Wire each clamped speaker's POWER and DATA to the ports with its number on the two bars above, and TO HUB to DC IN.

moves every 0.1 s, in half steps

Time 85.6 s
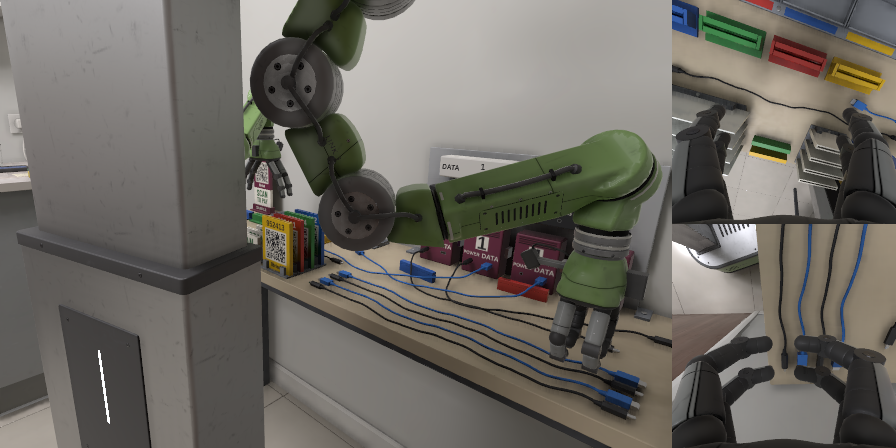C515 R587573370501600499568500574021t518481631i518518630m482518630r482481631e512525382 L451552550500600502589501454126t518574647i518426647m482426647r482574647e437519479

R496502500t500499500i500501500m500501500r500499500
R494518501
R494536501
R494544501
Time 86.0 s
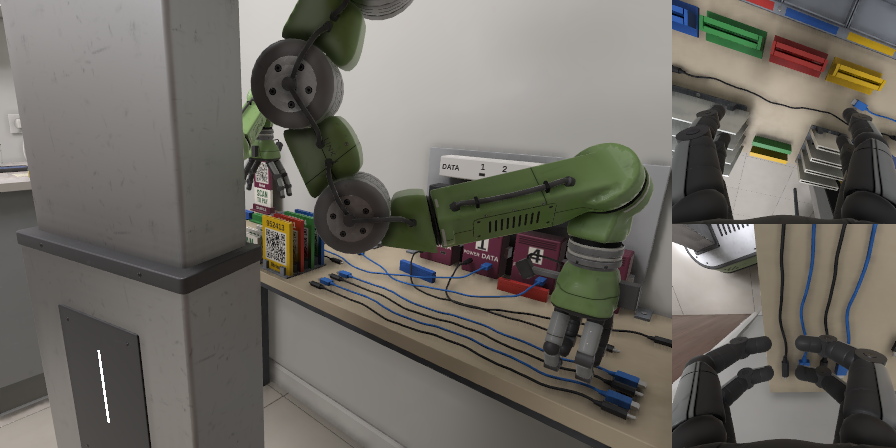C515 R586578371501600499567500574023t518481631i518519630m482519630r482481631e510527382 L451552550500600502589501454126t518574647i518426647m482426647r482574647e437519479

R496542500
R498526498
R498510498
hold
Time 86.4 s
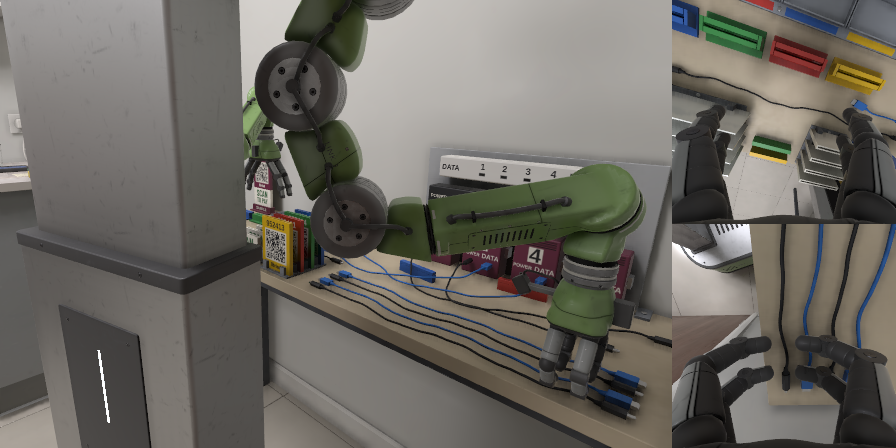C515 R586583371501600499568500574023t518481631i518519630m482519630r482480631e509528382 L451552550500600502589501454126t518574647i518426647m482426647r482574647e437519479

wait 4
R500502498
hold
hold
hold
